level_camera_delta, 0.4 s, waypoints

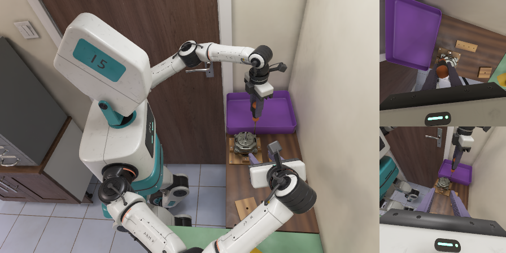R 126 646 409, -7 63 77, 100 0 8, 50. L 163 735 684, 0 100 0, 32 0 -95, 29. Base. Camera 970, -11 75 65, 99 15 0

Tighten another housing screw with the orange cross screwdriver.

R500500500500500500500 L499509499500496500471 B500500500
